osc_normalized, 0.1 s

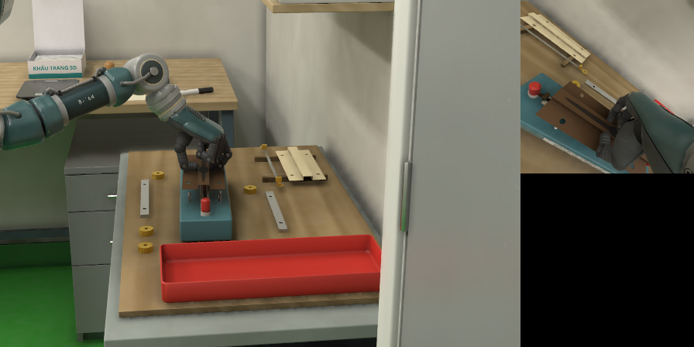R 480 -222 90, 0 0 -100, 100 -3 0, 8, tips 18 30 107, 18 62 108, 6 45 63, -10 42 56, -22 41 51. Base. Camera 415 -1785 623, 10 94 -32, 99 -11 0

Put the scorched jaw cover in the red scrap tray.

[0.011, -0.063, 0.019, 0.003, 0.005, -0.091, 1.00, 0.000, 0.000, 0.000, 0.000, 0.000, 0.000, 0.000, 0.000, 0.000, 0.000, 0.000, 0.000, 0.000, 0.000, 0.000, 0.000, 0.000, 0.000]
